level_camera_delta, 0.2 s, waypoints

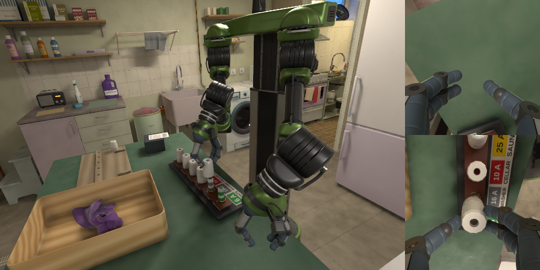R -10 367 653, 0 100 0, 80 0 60, 28, tips 0 -22 144, 12 23 146, -12 23 146. L 107 416 355, 0 100 0, -100 0 2, 30, tips 0 24 145, 12 -23 147, -12 -23 147. Base. Camera 529, -3 38 93, 100 7 0

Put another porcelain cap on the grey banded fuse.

R505508496499500500486t500511496i500489497m500490497 L500500500500500500500t500500501i500500500m500500500 B500500500
